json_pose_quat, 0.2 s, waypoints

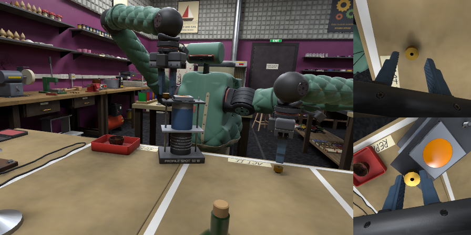R 681 101 230, -1 0 -100, -3 100 0, 26. L 589 455 54, 0 0 -100, 100 -1 0, 44. Base. Camera 1277 449 280, -87 -45 -19, -47 88 4
{"right": {"position": [0.681, 0.101, 0.230], "rotation": [0.004, 0.015, -1.000, -0.002], "gripper": 0.026}, "left": {"position": [0.589, 0.455, 0.054], "rotation": [0.001, -0.712, -0.702, 0.002], "gripper": 0.044}, "base": [0.000, 0.000, 0.000]}

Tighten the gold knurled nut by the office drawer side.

{"right": {"position": [0.683, 0.101, 0.231], "rotation": [0.001, -0.236, -0.972, 0.002], "gripper": 0.020}, "left": {"position": [0.590, 0.454, 0.054]}, "base": [-0.001, 0.000, 0.000]}
